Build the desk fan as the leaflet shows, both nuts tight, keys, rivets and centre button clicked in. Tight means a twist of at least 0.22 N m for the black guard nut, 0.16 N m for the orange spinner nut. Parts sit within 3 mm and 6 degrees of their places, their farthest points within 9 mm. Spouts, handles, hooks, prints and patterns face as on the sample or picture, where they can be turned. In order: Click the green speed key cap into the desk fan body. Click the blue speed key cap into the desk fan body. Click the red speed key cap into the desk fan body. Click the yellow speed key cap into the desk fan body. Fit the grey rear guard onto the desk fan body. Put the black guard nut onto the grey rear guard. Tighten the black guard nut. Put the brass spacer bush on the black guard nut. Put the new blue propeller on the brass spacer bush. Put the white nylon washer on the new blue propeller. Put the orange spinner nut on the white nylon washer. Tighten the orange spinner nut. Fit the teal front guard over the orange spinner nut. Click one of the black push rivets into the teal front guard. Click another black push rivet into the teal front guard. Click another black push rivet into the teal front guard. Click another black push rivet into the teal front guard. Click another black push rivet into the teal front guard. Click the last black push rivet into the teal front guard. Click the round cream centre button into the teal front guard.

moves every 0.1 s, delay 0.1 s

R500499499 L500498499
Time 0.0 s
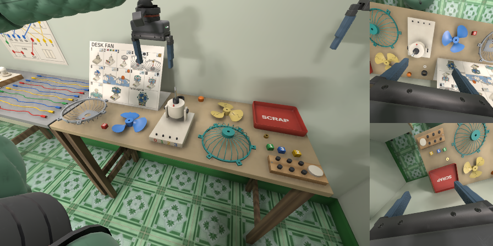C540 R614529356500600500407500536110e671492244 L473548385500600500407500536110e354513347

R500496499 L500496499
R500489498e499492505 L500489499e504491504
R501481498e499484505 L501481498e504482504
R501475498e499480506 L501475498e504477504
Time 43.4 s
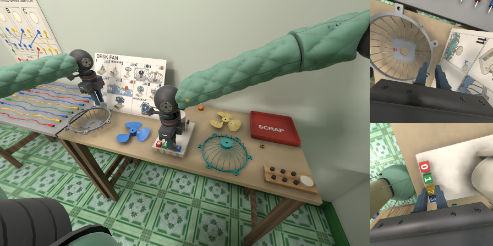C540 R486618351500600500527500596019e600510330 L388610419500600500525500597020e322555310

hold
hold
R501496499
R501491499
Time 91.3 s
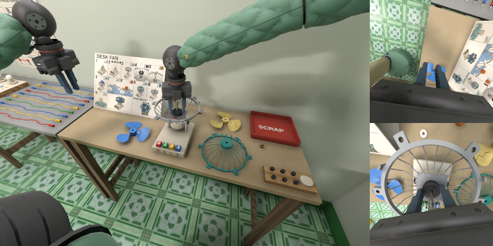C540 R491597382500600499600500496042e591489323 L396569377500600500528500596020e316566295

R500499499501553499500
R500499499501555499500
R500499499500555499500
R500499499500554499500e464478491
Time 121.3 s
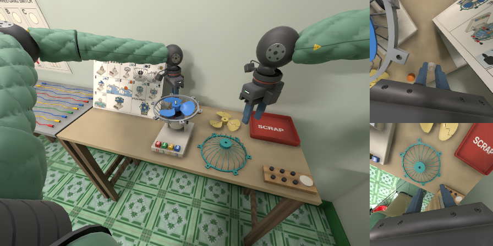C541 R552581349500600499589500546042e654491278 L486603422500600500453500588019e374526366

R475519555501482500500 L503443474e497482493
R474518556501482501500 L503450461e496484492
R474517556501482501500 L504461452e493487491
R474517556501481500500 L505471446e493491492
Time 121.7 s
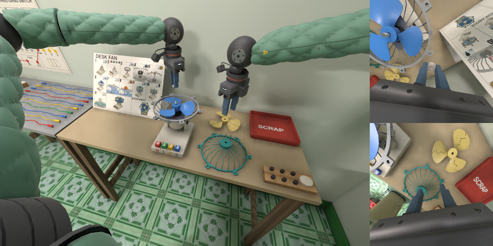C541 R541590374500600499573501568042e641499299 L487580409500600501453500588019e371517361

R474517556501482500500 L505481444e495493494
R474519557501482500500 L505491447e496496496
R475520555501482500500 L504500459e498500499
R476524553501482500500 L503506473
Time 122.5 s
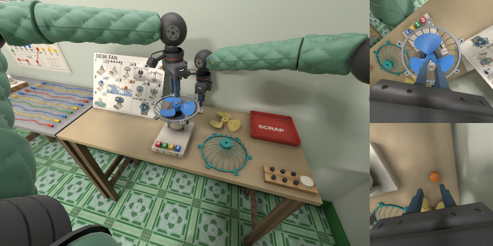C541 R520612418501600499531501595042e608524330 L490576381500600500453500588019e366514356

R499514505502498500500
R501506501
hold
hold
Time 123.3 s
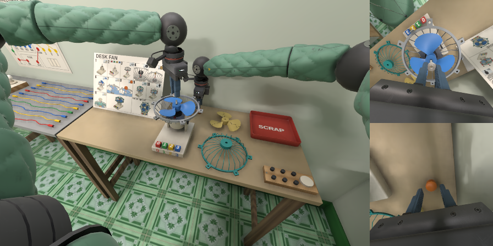C541 R519618421500600500528500596042e605530333 L490576381500600500453500588019e366514356

hold
hold
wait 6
L500497498
hold
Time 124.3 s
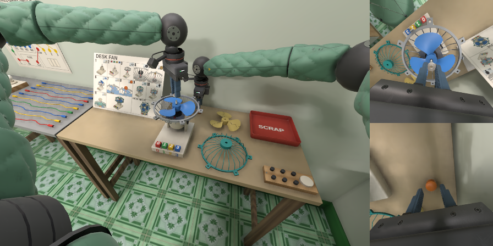C541 R519618421500600500528500596042e605530333 L490576381500600500453500588019e367514357

hold
hold
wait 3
L501503499
L502508499
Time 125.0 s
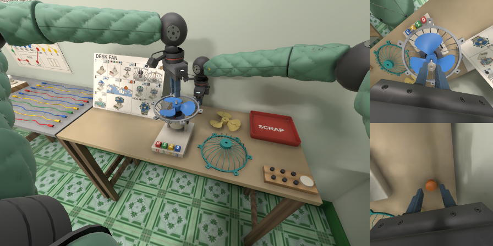C541 R519618421500600500528500596042e605530333 L490576381500600500453500588019e367514356

L502510499
L501509499
L500506499
L500504498
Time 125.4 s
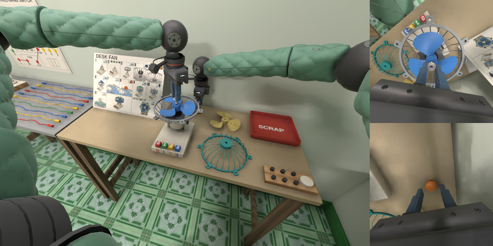C541 R519618421500600500528500596042e605530333 L490581381500600500453500588019e367516357

L501503498
L501502499
L501501499
hold
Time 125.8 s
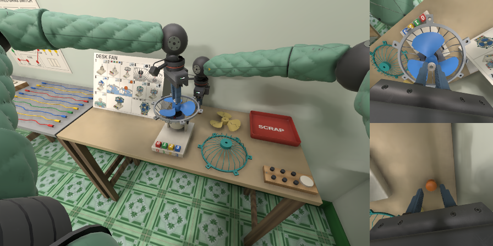C541 R519618421500600500528500596042e605530333 L490583381500600500453500588019e367517358

hold
hold
R501502498
R501507498
R501511499e492511505
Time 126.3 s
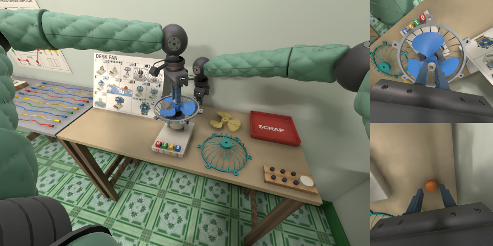C541 R519619421500600500528500596042e605530333 L490583381500600500453500588019e367517358

R501512499 L501499499e503500502
R501511499 L500504498e504502503
R501509499 L500508498e503505504
R500507499 L500508499
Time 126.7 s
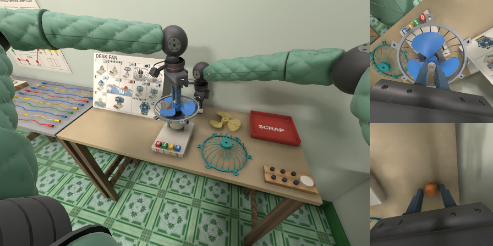C541 R519625421500600500528500596042e604532334 L490585381500600500453500588019e367516358

R500504498 L501505499
L501503499
hold
R501499500500500500460 L501503499500500500510
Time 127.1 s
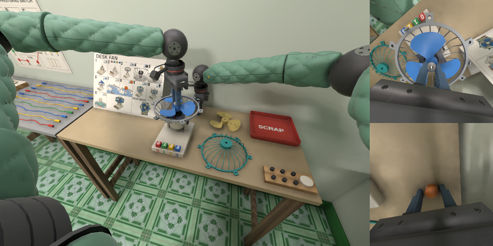C541 R519627421500600500528500596042e604534334 L490586381500600500453500588019e367517359

R500499500500500500460 L501503499500500500509
R500498499500500500464
hold
hold
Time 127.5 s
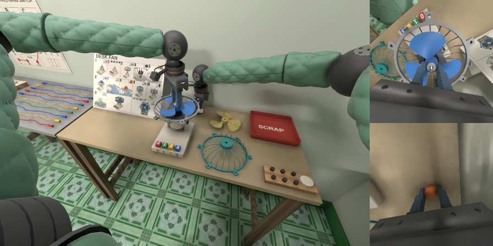C541 R519627421500600500528500596030e604534334 L490587381500600500453500588029e367518358

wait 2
R501488499 L498489498
R501475499 L493478498
R500459498 L477472497
R499448497 L460473495e467507475
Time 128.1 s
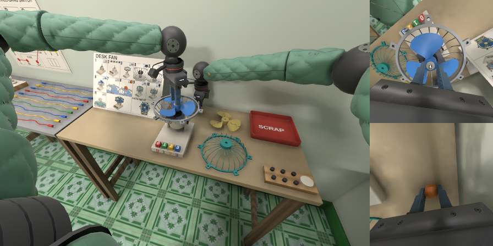C541 R519622421500600500528500596030e604531333 L489583381500600500453500588028e365517356

R496440493500495500500 L446478495e457515467
R491439486499488500500 L439484495e454524463
R485445477499479500500 L437490495e455531461
R479452468500471500500 L437493496e459534460
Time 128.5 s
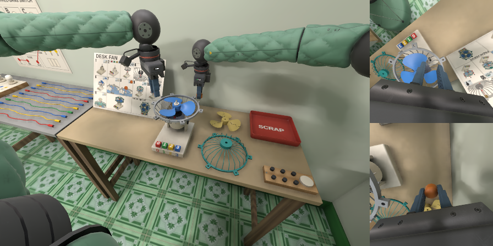C541 R517598419500600500519500598030e606519330 L467574380501600500453500588028e346523342

R474460461500465500500 L437494496e462535458
R470466455499460500500 L436495495
R468472452499457500500 L435496495
R468479453500457500500e492498503 L436497495
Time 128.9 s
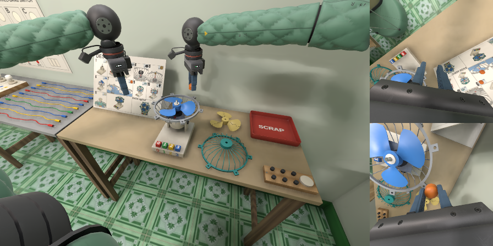C541 R506580403500600500468500595030e607510327 L439571379501600500453500588028e328540322

R471488457499461500500e492502504 L436496496
R476496464499468500500e490508507 L438495496
R484503476499478500500e492510507 L446495496
R492505487500489500500 L456494497
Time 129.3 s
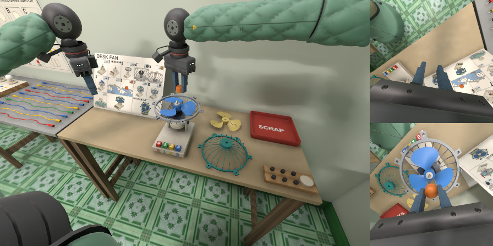C540 R493574385501600500421500561030e606509328 L411570377501600500453500588028e318558303

R498503495500496501500 L470495498
L483496498
L492496498
hold
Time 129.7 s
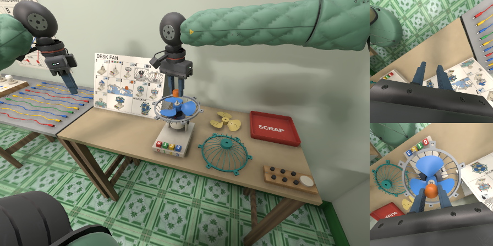C540 R491576382500600500415500552030e606511328 L396569377501600500453500588028e316566294

R500499498
hold
hold
L501498499
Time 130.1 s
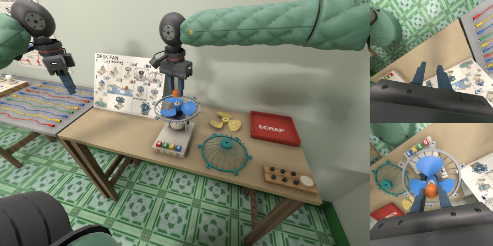C540 R491576382500600500415500552030e606511328 L395569376500600500453500588028e316566294

hold
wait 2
R501503499
R501508500
R501510499
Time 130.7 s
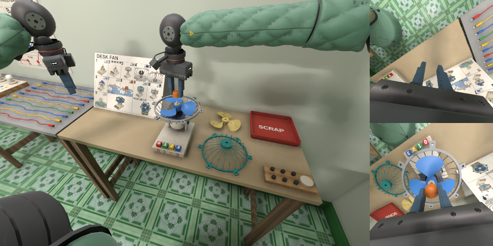C540 R491577382500600500415500552030e606511328 L395569377500600500453500588028e316566294

R501509499
R501507499
R501505499
R500503498
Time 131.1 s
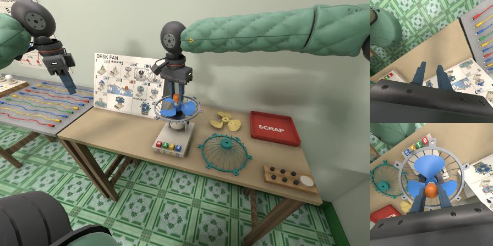C541 R491582382500600500415500552030e606514329 L395569377500600500453500588028e316566294

R500502498
hold
R501499499
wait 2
R501501499
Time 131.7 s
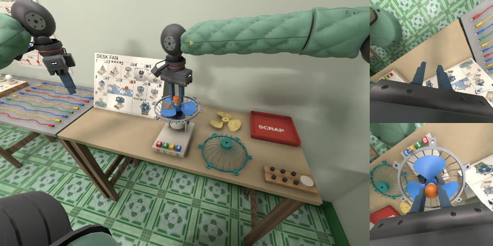C540 R491583382500600500415500552030e606515329 L395569377500600500453500588028e316566294

R501503499
R500503499
R500501499500502500500
R501500499500515500500
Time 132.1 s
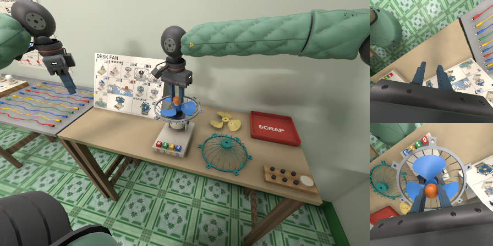C540 R491584382500600500415500552030e606515330 L395569377500600500453500588028e316566294

R501500499500530500500e492492500
R501500498500542500500
R501500498500550500500
R501500498500552500500e489486499
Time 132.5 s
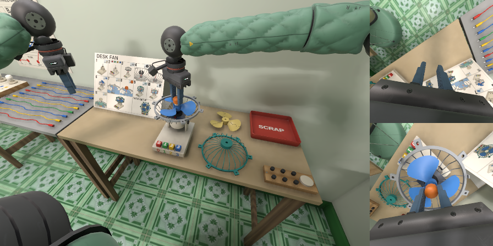C540 R491584382500600500442500581030e605511329 L395569377500600500453500588028e316566294

R501500498500552500500
R501500498500553500500
R500500498500552500500e486483498
R500500498500551500500
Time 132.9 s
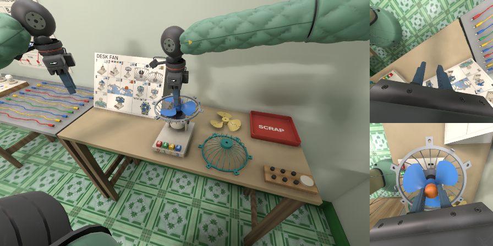C540 R491584382500600500518500598030e603503326 L396569377500600500453500588028e316566294

R500500498500553500500
R501500498500553500500e484481496
R501500498500553500500
R500500498500553500500
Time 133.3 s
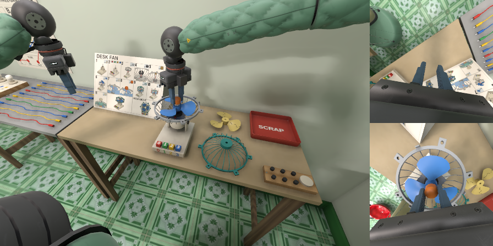C540 R491584382500600500582500557030e598493323 L395569377500600500453500588028e316566294

R500500498500552500500e479480494
R500500498500552500500
R500500498500552500500
R500500498500551500500
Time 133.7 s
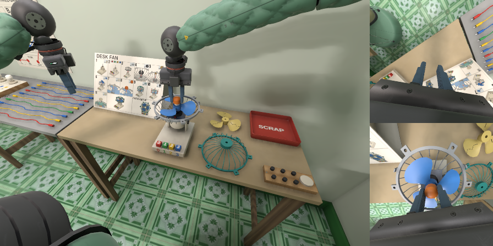C540 R491584382500600500598500480030e591482319 L395569377500600500453500588028e316566295

R500500498500551500500e472479492
R500500498500553500500
R500500498500552500500
R500500498500551500500
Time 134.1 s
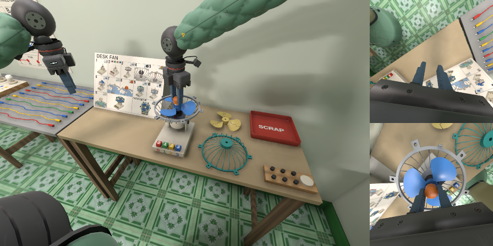C540 R491584382500600500554500416030e581471313 L395569377500600500453500588028e316566295

R500500498500551500500
R500500498500545500500
R500500498500538499510
R500500498500522500508
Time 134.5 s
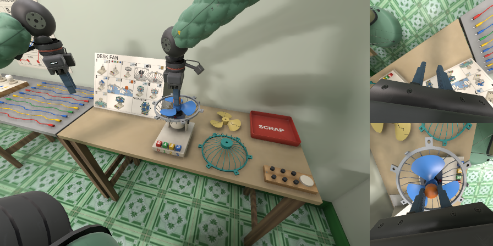C540 R491584382499600500482500402030e569461307 L396569377500600500453500588028e316566295

R500499498
R501499498500501500500
hold
hold
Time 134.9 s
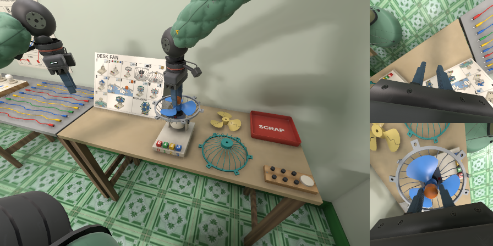C540 R492584382500600500463500407038e566459305 L396569377500600500453500588028e316565295

hold
hold
hold
R500499499500484500500
R500499499500468500500
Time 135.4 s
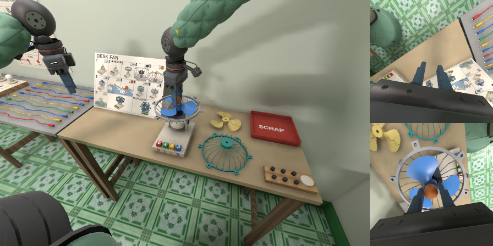C540 R491584382500600500467500406038e566459305 L396569377500600500453500588028e316566295

R502498499500458500500
R501498499500451500500
R501498499500448500500
R500499498500448500500
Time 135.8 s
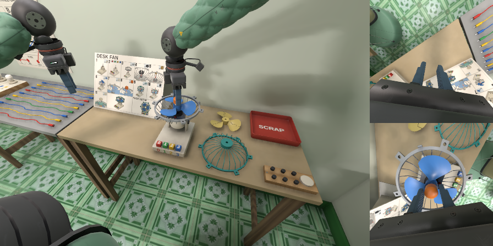C540 R491584382500600499533499405038e577466311 L396569377500600500453500588028e316565295

R500499498500448500500
R500499499500449501500
R500498499500448501500e517530517
R501498499500447500500
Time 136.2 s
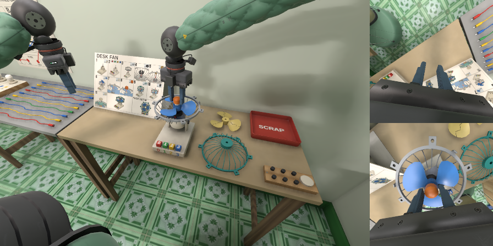C540 R491584382500600499591500458038e588478317 L396569377500600500453500588028e316566295

R500498498501448500500
R500499498500448500500
R501499499500448500500e509528513
R501499499500448500500
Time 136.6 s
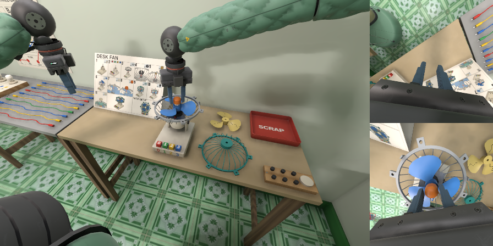C540 R491584382500600500594500535038e596489322 L396569377500600500453500588028e316566294

R501499498500448500500
R501499499500449500500
R500499499500448500500e504525510
R500498499500449500500
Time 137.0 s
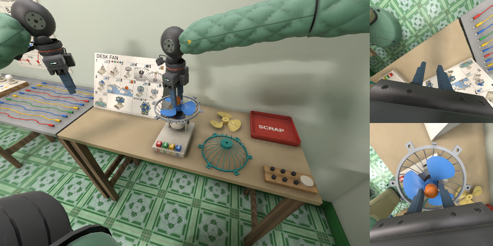C540 R491585382500600500540500592038e601500325 L396569377500600500453500588028e316566294

R500498498500448500500
R501499498500448500500e502523509
R501499499500447500500
R501498499500449500500
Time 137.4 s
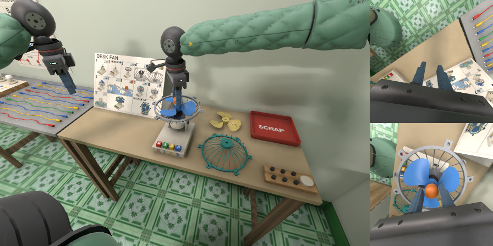C541 R491585382500600500462500593038e604509328 L396569377500600500453500588028e316566294

R500499498500447500500e498522508
R500499499500447500500
R501498499500448500500
R501499499500448500500e498518506
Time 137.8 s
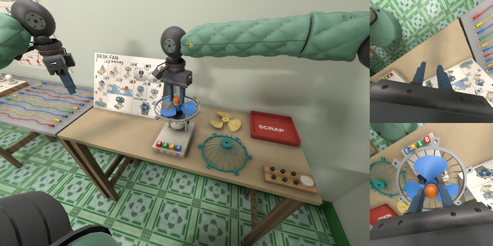C541 R491584382500600500408500538038e606516330 L395569377500600500453500588028e316566294

R500499498500447500500
R500498498500449499500
R501499499500454499500
R501499499500463500462e497511504
